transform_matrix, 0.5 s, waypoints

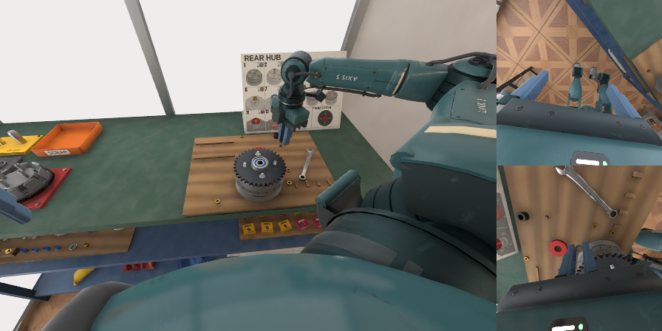R 385 -419 119, 1 0 -100, -98 18 -1, 14. L 377 177 261, 0 0 -100, 0 -100 0, 110. Base. Head -38 47. Camera 92 -49 484, 54 -42 -73, -61 -79 0
right matrix: -0.181 -0.984 0.008 0.385 -0.984 0.181 -0.005 -0.419 0.003 -0.008 -1.000 0.119; gripper: 0.014
left matrix: 1.000 0.002 0.000 0.377 0.002 -1.000 0.000 0.177 0.000 0.000 -1.000 0.261; gripper: 0.110
base: 0.000 0.000 0.000
head: -0.662 0.814

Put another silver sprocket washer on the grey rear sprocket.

right matrix: -0.181 -0.983 0.000 0.342 -0.983 0.181 0.000 -0.341 0.000 0.000 -1.000 0.130; gripper: 0.000
head: -0.659 0.813
